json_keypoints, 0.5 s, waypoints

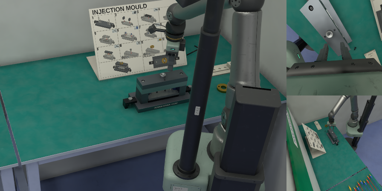R 379 241 167, 1 0 -100, 100 -1 1, 34. Base. Camera -1151 245 1173, 79 5 -61, 11 -99 7
{"arm": {"points": [378.0, 241.0, 287.0, 352.1, 241.5, 166.8, 405.7, 241.0, 167.2]}, "base": [0.0, 0.0, 0.000]}

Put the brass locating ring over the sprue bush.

{"arm": {"points": [459.3, 67.6, 217.9, 411.6, 68.4, 97.7, 507.8, 67.5, 98.0]}}
